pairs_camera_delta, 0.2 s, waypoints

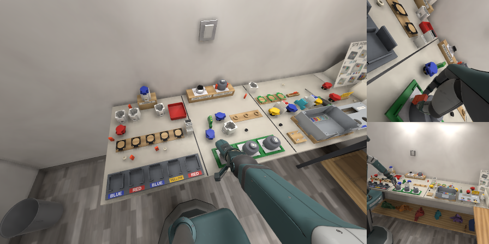R 189 153 594, 26 49 83, -28 -78 56, 6, tips 15 31 124, 16 60 125, 7 44 67. Base. Head 76 55. Camera 633, 0 -57 -82

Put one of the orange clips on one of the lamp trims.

position x=+0 y=+7 z=+11 rotation rx=+0.1 ry=-0.4 rz=+0.7 grip=-6 thumb thumb_x=+1 thumb_y=+6 thumb_z=-2 index index_x=+0 index_y=-4 index_z=-1 middle middle_x=+0 middle_y=+0 middle_z=+1 | base forward=+0 left=+0 turn_left=+0.0 | head pan=-0.6 tilt=-0.1
